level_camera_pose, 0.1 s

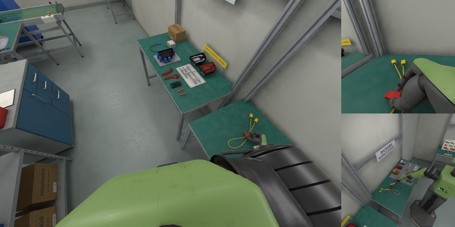R 556 783 266, -40 70 59, 78 -8 62, 5, tips 16 30 124, 16 58 125, 7 44 65, -10 41 58. Base. Camera 794, 0 87 49, 100 0 0
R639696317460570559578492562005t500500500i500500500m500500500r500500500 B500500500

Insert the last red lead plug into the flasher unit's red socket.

R639689316455569557570488570000t500510497i501492498m500500498r500501498
